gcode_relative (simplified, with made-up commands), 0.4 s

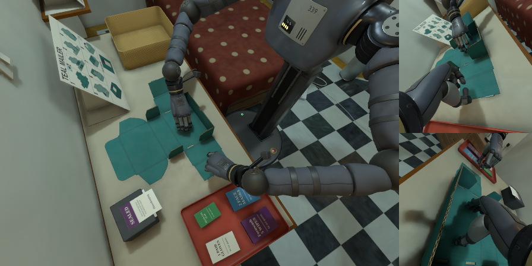R 518 -71 816, 3 0 -100, 18 98 1, 87, tips 11 -4 124, 20 98 125, 2 99 124, -12 99 122, -28 98 106. L 529 193 846, 3 -15 -99, -25 96 -15, 1, tips 17 -35 105, 19 -59 103, 6 -44 71, -10 -40 63, -21 -39 57. Camera 714 338 1513, -27 -39 -88, -85 52 3

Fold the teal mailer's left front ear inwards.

T1 G91 G1 X0.0 Y0.0 Z0.0 A0.0 B0.0 C0.0 S85.7
T2 G91 G1 X-0.7 Y1.9 Z-18.6 A-0.2 B-0.1 C-0.1 S27.7
T2 M100 (thumb) -0.8 11.2 1.4
T2 M100 (index) -1.9 -10.7 2.9
T2 M100 (middle) 0.0 0.0 2.1
T2 M100 (ring) 0.0 0.0 1.4
T2 M100 (little) -0.1 -0.1 2.1
